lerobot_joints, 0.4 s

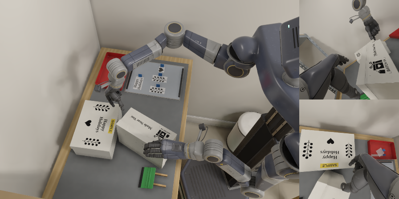R joints 39 91 -95 60 89 -80 78, 604 -258 200, -22 48 -85, 52 -68 -52, 41, tips 15 8 124, 15 85 126, 7 44 74, -10 40 66, -22 39 60. L joints -15 7 -13 124 -6 -66 7, 464 14 228, 44 -18 -88, -82 33 -47, 96, tips 15 12 123, 21 -106 124, 4 -106 125, -12 -107 122, -28 -103 103. Torso joints 675. Base. Camera 587 380 1209, -12 -53 -84, -98 21 1
{"right_j1.pos": 38.6, "right_j2.pos": 91.1, "right_j3.pos": -94.5, "right_j4.pos": 59.8, "right_j5.pos": 88.9, "right_j6.pos": -79.6, "right_j7.pos": 77.7, "right_grip.pos": 43, "right_thumb_x.pos": 15.3, "right_thumb_y.pos": 8.3, "right_thumb_z.pos": 124.3, "right_index_x.pos": 15.3, "right_index_y.pos": 85.5, "right_index_z.pos": 125.6, "right_middle_x.pos": 6.5, "right_middle_y.pos": 43.7, "right_middle_z.pos": 74.3, "right_ring_x.pos": -9.6, "right_ring_y.pos": 40.0, "right_ring_z.pos": 66.1, "right_little_x.pos": -21.6, "right_little_y.pos": 39.3, "right_little_z.pos": 59.6, "left_j1.pos": -15.2, "left_j2.pos": 7.3, "left_j3.pos": -13.4, "left_j4.pos": 124.1, "left_j5.pos": -5.7, "left_j6.pos": -66.4, "left_j7.pos": 6.6, "left_grip.pos": 100, "left_thumb_x.pos": 14.6, "left_thumb_y.pos": 12.5, "left_thumb_z.pos": 122.7, "left_index_x.pos": 21.1, "left_index_y.pos": -105.7, "left_index_z.pos": 124.2, "left_middle_x.pos": 4.3, "left_middle_y.pos": -106.0, "left_middle_z.pos": 125.4, "left_ring_x.pos": -12.5, "left_ring_y.pos": -106.5, "left_ring_z.pos": 121.8, "left_little_x.pos": -27.6, "left_little_y.pos": -103.1, "left_little_z.pos": 102.9, "t1.pos": 675.4, "forward.pos": 0.0, "left.pos": 0.0, "turn_left.pos": 0.0}

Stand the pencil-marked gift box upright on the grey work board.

{"right_j1.pos": 26.7, "right_j2.pos": 91.8, "right_j3.pos": -90.8, "right_j4.pos": 49.6, "right_j5.pos": 93.1, "right_j6.pos": -87.2, "right_j7.pos": 70.6, "right_grip.pos": 43, "right_thumb_x.pos": 15.4, "right_thumb_y.pos": 8.4, "right_thumb_z.pos": 124.3, "right_index_x.pos": 15.3, "right_index_y.pos": 85.7, "right_index_z.pos": 125.6, "right_middle_x.pos": 6.5, "right_middle_y.pos": 43.6, "right_middle_z.pos": 74.4, "right_ring_x.pos": -9.6, "right_ring_y.pos": 40.6, "right_ring_z.pos": 65.4, "right_little_x.pos": -21.5, "right_little_y.pos": 39.1, "right_little_z.pos": 59.2, "left_j1.pos": -15.3, "left_j2.pos": 7.2, "left_j3.pos": -13.4, "left_j4.pos": 124.1, "left_j5.pos": -5.8, "left_j6.pos": -66.2, "left_j7.pos": 6.7, "left_grip.pos": 100, "left_thumb_x.pos": 14.6, "left_thumb_y.pos": 12.6, "left_thumb_z.pos": 122.6, "left_index_x.pos": 21.0, "left_index_y.pos": -105.2, "left_index_z.pos": 124.6, "left_middle_x.pos": 4.4, "left_middle_y.pos": -106.2, "left_middle_z.pos": 125.4, "left_ring_x.pos": -12.4, "left_ring_y.pos": -106.7, "left_ring_z.pos": 121.7, "left_little_x.pos": -27.8, "left_little_y.pos": -104.5, "left_little_z.pos": 102.6, "t1.pos": 676.2, "forward.pos": -0.1, "left.pos": -0.2, "turn_left.pos": 0.0}
